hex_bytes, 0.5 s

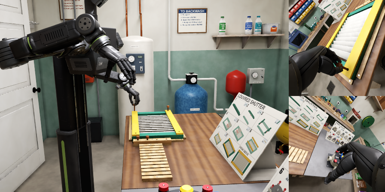R -85 126 818, 0 100 0, 95 0 -33, 81, tips 13 -10 103, 18 89 104, 3 90 105, -11 90 102, -24 88 86. L -80 435 1722, 4 100 0, -89 3 45, 10, tips 13 -27 105, 20 -50 105, 5 -51 105, -8 -36 47, -18 -35 43. Base. Camera 539, 0 21 98, 100 2 0

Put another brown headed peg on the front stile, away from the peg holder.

80080080080080080000080080080080080080080080080080080080080080080080C805881800800800FFF800800800800800800800800800800800800800800800800800800
